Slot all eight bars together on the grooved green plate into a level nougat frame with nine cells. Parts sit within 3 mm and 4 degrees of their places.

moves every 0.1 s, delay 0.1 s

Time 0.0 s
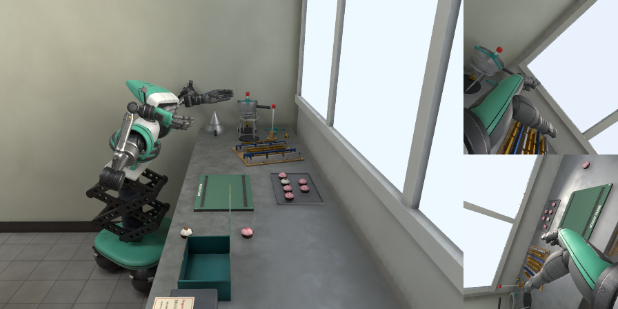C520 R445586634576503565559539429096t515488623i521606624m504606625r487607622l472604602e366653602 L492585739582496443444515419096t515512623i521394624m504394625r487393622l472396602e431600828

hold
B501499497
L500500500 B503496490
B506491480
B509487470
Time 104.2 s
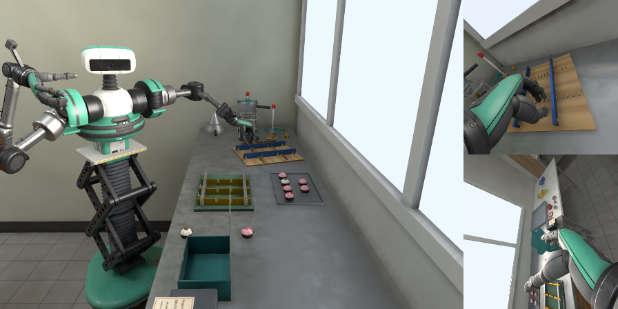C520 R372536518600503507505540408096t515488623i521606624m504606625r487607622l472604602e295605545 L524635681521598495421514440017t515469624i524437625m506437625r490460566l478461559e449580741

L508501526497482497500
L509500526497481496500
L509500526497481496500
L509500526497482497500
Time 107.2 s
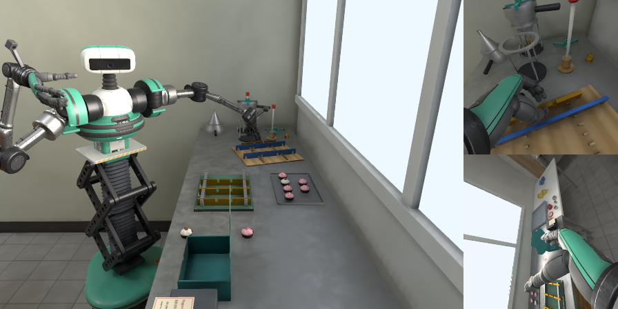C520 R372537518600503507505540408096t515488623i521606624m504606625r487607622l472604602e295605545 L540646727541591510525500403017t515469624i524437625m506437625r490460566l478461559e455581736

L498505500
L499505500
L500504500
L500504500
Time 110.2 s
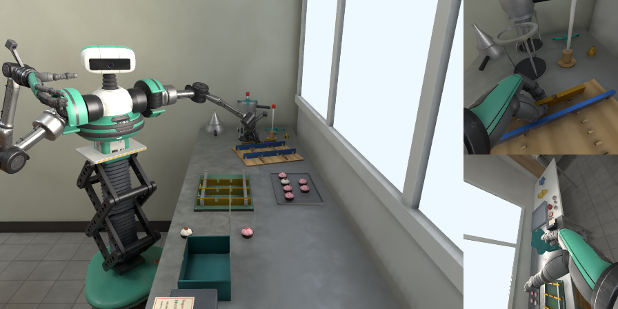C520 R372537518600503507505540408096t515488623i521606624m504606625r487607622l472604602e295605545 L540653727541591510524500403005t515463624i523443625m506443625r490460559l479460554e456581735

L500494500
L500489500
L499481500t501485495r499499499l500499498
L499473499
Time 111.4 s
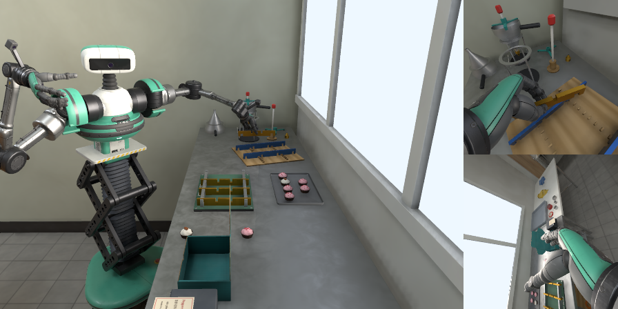C520 R373537518600503507505540408096t515488623i521606624m504606625r487607622l472604602e295605545 L535634716544590498492502400005t514463624i523443625m506443625r490457556l478458551e447579744

L490500479502520499500e486502510
L491499479502520499500
L491499478501520499500
L491499478501520500500
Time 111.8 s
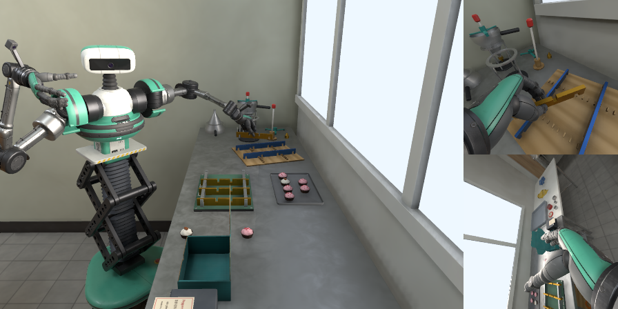C520 R372537518600503507505540408096t515488623i521606624m504606625r487607622l472604602e295605545 L531634707544589488463505407005t514463624i523443625m506443625r490457556l478458551e441579748

L491500478501520500500
L491500479501519499500
L491499479501519499500
L491499478501520499500
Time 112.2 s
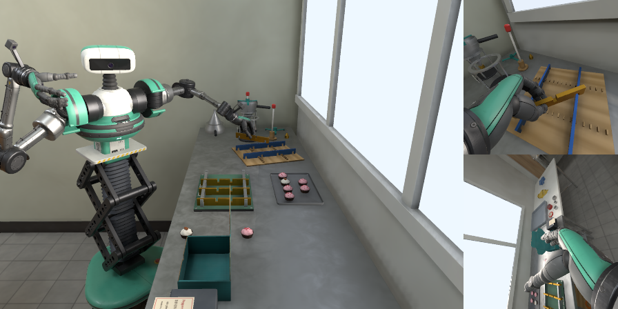C520 R372537518600503507505540408096t515488623i521606624m504606625r487607622l472604602e295605545 L526634696539589476435508424005t514463624i523443625m506443625r490457556l478458551e435578751

L491500479501520499500
L491500479501520499500
L492499478501520499500e492501504
L492499478501520499500
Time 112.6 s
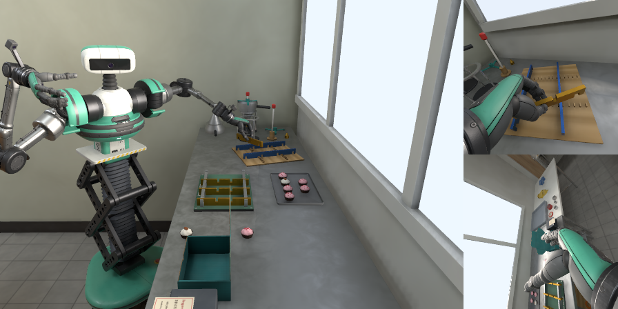C520 R373537518600503507505540408096t515488623i521606624m504606625r487607622l472604602e295605545 L522634686531589468416510447005t514463624i523443625m506443625r490457556l478458551e432577753

L492499479501519499500
L491500479501519500500
L491499478501520500500
L492499477501520499500
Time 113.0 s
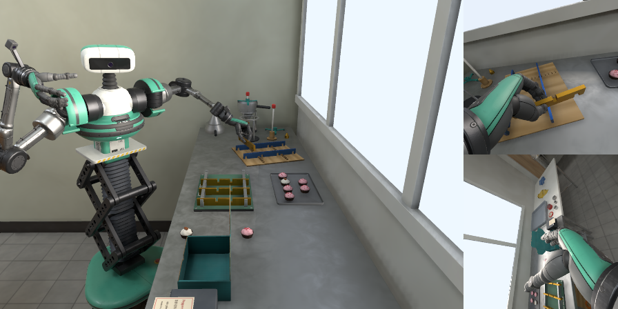C520 R372537518600503507505540408096t515488623i521606624m504606625r487607622l472604602e295606545 L519634678523590462406512469005t514463624i523443625m506443625r490457556l478458551e430577754

L492499478500520499500i499506498m499508496
L492499478499520499500
L492499478499519499500
L492499478499519499500
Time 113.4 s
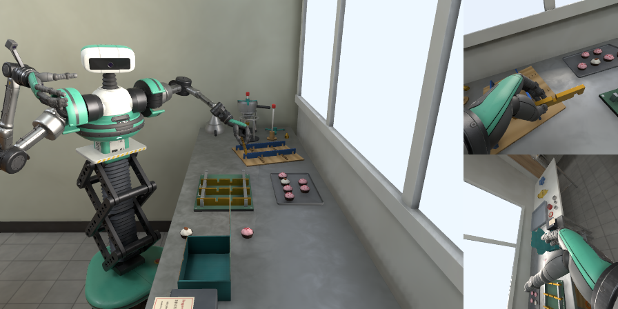C520 R372537518600503507505540408096t515488623i521606624m504606625r487607622l472604602e295605545 L514634668513590457401513498005t514463624i523442625m506443625r490457556l478458551e431575753

L492499478499520499500
L492498478498520498500e507497496
L492499478498520498500e509498495
L492500478499520499500
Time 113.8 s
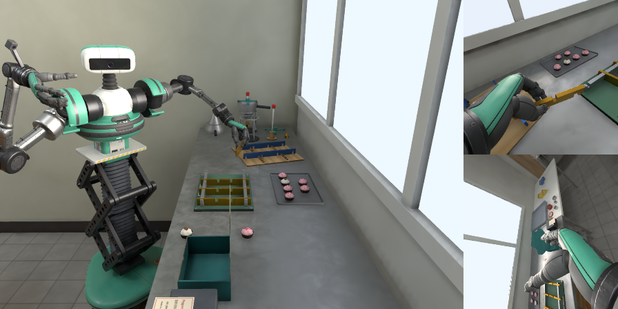C520 R372537518600503506505540408096t515488623i521606624m504606625r487607622l472604602e295605545 L510634659502589454405516526005t514463624i523442625m506443625r490457556l478458551e434573752

L492499478499520499500
L492500478499520499500
L492499477499520499500
L492499477499520499500
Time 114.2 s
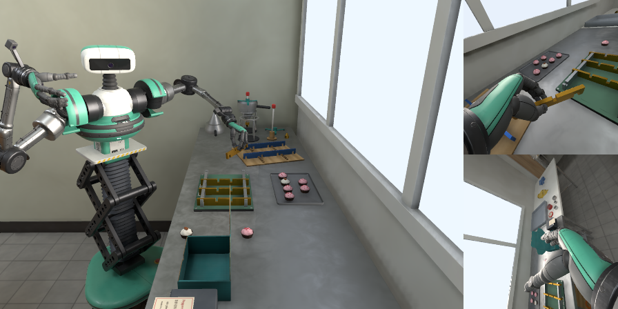C520 R372537518600503507505540408096t515488623i521606624m504606625r487607622l472604602e295605545 L506634648488588454419517555005t514463624i523442625m506443625r490457556l478458551e441574747

L491499477498520499500
L491499477498520498500
L491499476499520498500
L491499476499520499500
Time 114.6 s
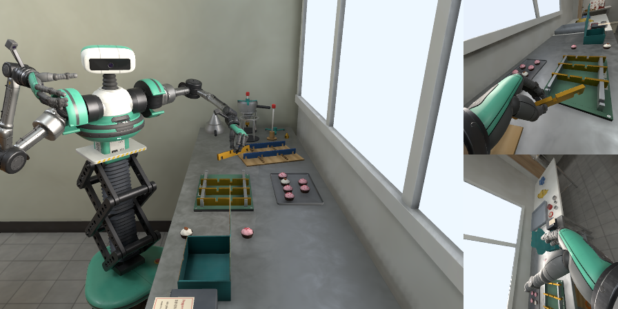C520 R372537518600503507505540408096t515488623i521606624m504606625r487607622l472604602e295605545 L502634638477588458439520576005t514463624i523442625m506443625r490457556l478458551e448578742

L492499477499520499500
L492499477498520499500
L492500477498519499500
L492500477499519498500
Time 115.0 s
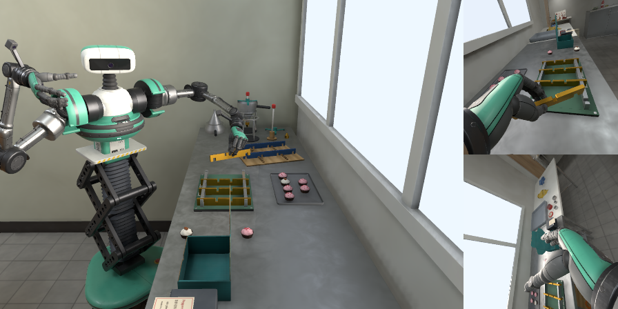C520 R373537518600503507505540408096t515488623i521606624m504606625r487607622l472604602e295605545 L498634629466587464463523590005t514463624i523442625m506443625r490457556l478458551e457581733

L491499477499520498500
L491499477499519499500
L493500479499517499500
L494502482499515499500
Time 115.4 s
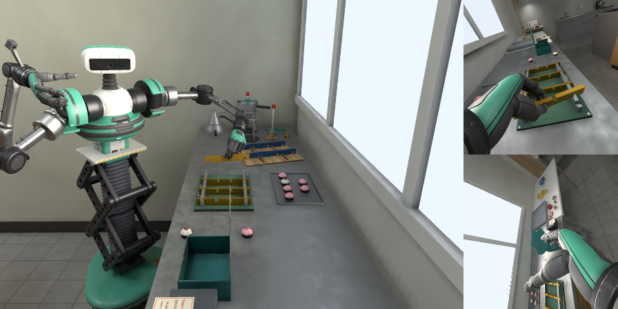C520 R373537518600503506505540408096t515488623i521606624m504606625r487607622l472604602e295605545 L494634620460587472487524596005t514463624i523442625m506443625r490457556l478458551e463582725

L495508486499511499500e511502479
L496514491500507500500
L498514496500504500500
L499510499
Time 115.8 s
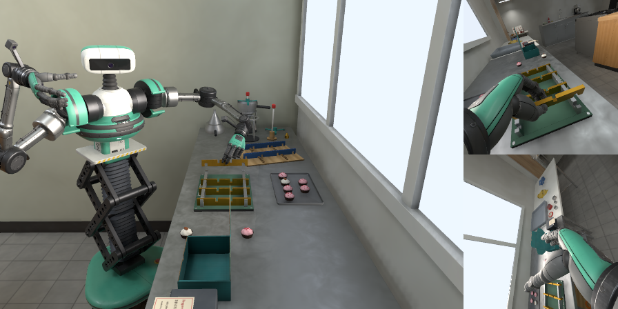C520 R373537518600503507505540408096t515488623i521606624m504606625r487607622l472604602e295605545 L492639615457587478502525597005t514463624i523442625m506443625r490457556l478458551e468585714

L500504500
hold
hold
hold
L500501501
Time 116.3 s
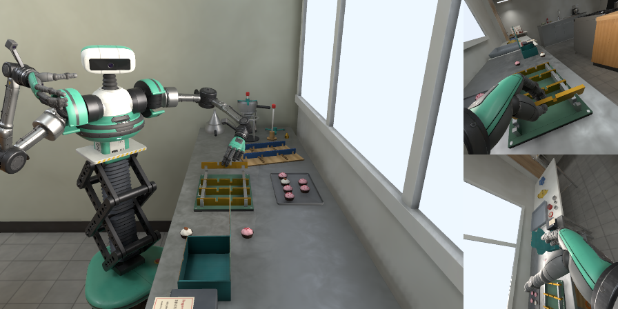C520 R372537518600503507505540408096t515488623i521606624m504606625r487607622l472604602e295605545 L492640615457587478502525597005t514463624i523442625m506443625r490457556l478458551e468585714

L501503501
L501504501499501500500
L501504500
L501504500
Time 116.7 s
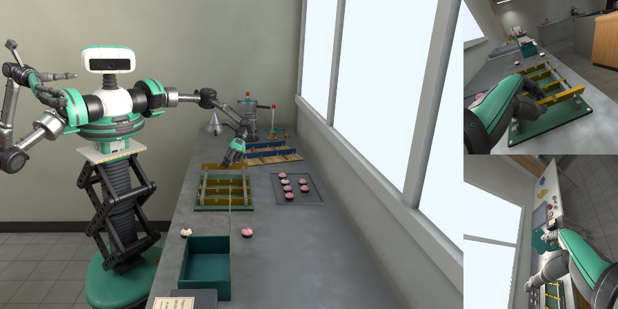C520 R372537518600503507505540408096t515488623i521606624m504606625r487607622l472604602e295605545 L492642615457587478503526596005t514463624i523442625m506443625r490457556l478458551e468585714

L500505501
L500505501
L500505500
L500504500
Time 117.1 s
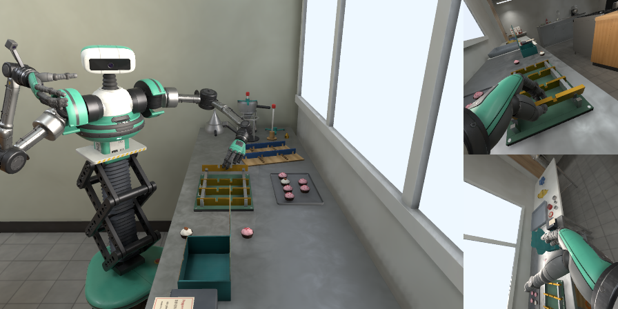C520 R372537518600503507505540408096t515488623i521606624m504606625r487607622l472604602e295605545 L492644616456587478503526596005t515463624i523442625m506443625r490457556l478458551e468587713

L500504500
L500505500
L500505500
L500505501
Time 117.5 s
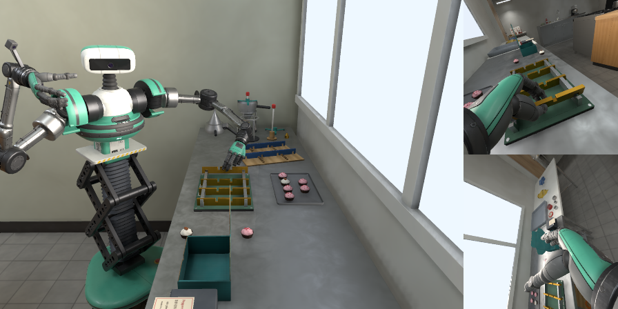C520 R373537518600503507505540408096t515488623i521606624m504606625r487607622l472604602e295605545 L492647615457587478503526596005t515463624i523442625m506443625r490457556l478458551e468587712

L500504500
L500504500t500486495i499507497
L500503502
L500502503501500500500
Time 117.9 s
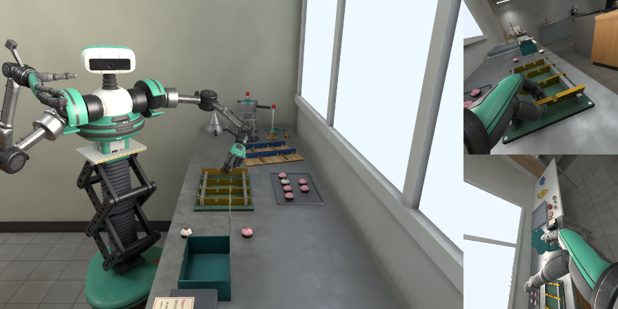C520 R372536518600503507505540408096t515488623i521606624m504606625r487607622l472604602e295605545 L492648615456587478503526596005t514463624i523443625m506443625r490457556l478458551e469588712

L500503502505500500500
L500502500508499500500
L500502499511499500500
L500503498512500499500
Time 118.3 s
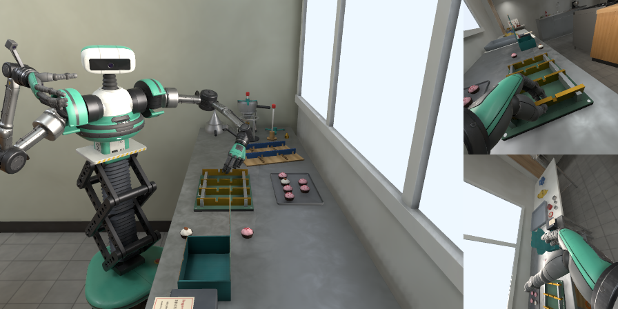C520 R372537518600503507505540408096t515488623i521606624m504606625r487607622l472604602e295605545 L492650616457589486502516599005t514463624i523442625m506443625r490457556l478458551e469587710

L500503498511500499500
L501503498508500500500
L500503499
L500502500
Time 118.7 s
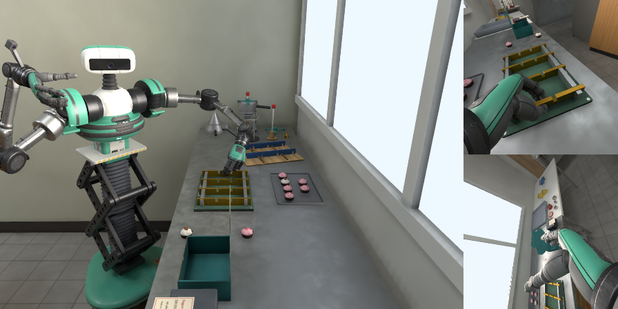C520 R372537518600503507505540408096t515488623i521606624m504606625r487607622l472604602e295605545 L492651616457590497503504600005t514463624i523442625m506443625r490457556l478458551e470586707

hold
hold
Lt500493498i499504499m500504498
Lt499500500i500501500m500501500
Lt500501500i500499500m500499500
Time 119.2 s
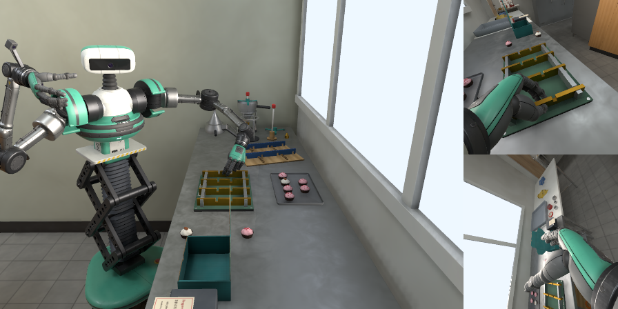C520 R372537518600503507505540408096t515488623i521606624m504606625r487607622l472604602e295605545 L492652616457590497503505600006t514463624i523442625m506443625r490457556l478458551e470586707

Lt500502500i500498500m500498500
L500501500t500502500i500498500m500498500
Lt500502500i500497500m500497500
hold
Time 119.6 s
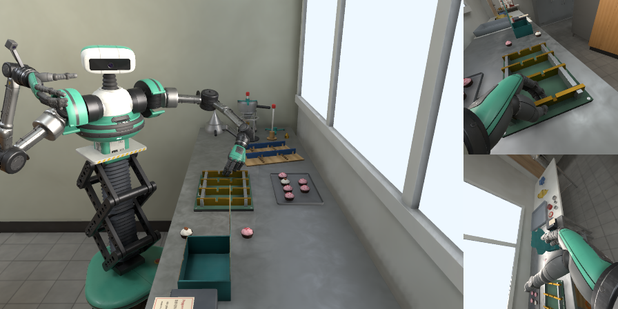C520 R372537518600503507505540408096t515488623i521606624m504606625r487607622l472604602e295605545 L492652616457590497503504600011t514466624i523440625m506440625r490457556l478458551e470586707

Lt501503500i500499500r500502503l500501504
Lm500499500r500501503l500501503
Li500499500r500502506l501502505
Lm500499500r500501503l500500503
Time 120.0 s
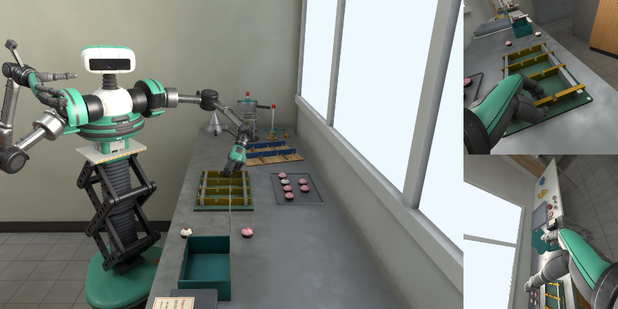C520 R372537518600503507505540408096t515488623i521606624m504606625r487607622l472604602e295605545 L492652616457590497503505600016t515469624i524438625m506438625r490458559l478460554e470586707

Ll500500503
Lr500500502l500500503
Ll500500502
L500496500r500500502
L500490500r500500502l501500501
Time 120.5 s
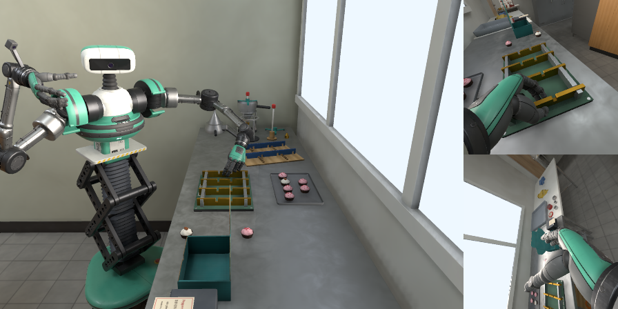C520 R372537518600503507505540408096t515488623i521606624m504606625r487607622l472604602e295605545 L492652616457590497503505600017t515469624i524437625m506437625r490459563l478460558e470586707

L500481501r500500502e500491503
L501473501
L506470508500499497500r500501501l500501501
L514472520501497493500r500501501
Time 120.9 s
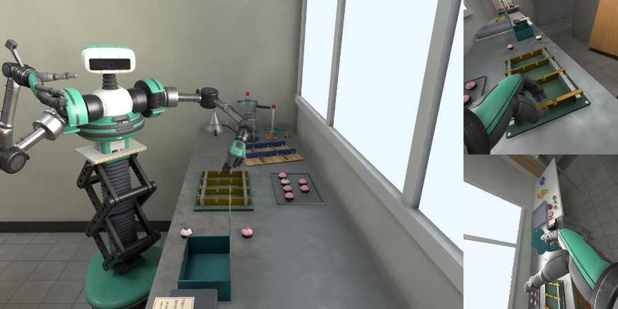C520 R372537518600503507505540408096t515488623i521606624m504606625r487607622l472604602e295605545 L493643616458591497503505600017t515469624i524437625m506437625r490459565l479460559e470582710

L523479531501495489500
L528490538501495487500
L531497542501495486500
L532499542501495485500
